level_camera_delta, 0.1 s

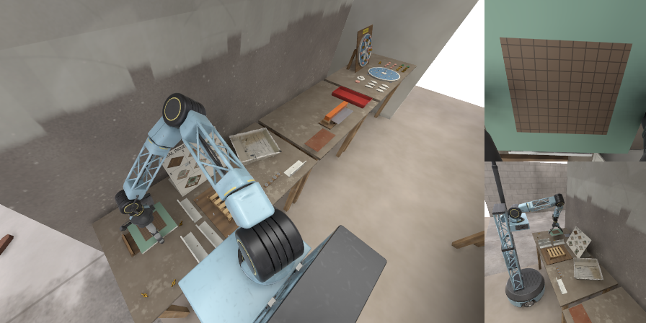R -490 995 382, -1 100 0, -69 -1 72, 152, tips 0 -112 162, 30 108 166, 0 109 166, -30 109 165. Base. Head -43 50. Camera 1083, 0 77 64, 100 0 0

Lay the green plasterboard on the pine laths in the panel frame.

R554499524500500499500t500522511i500484508m500492504r500489506 B500500500
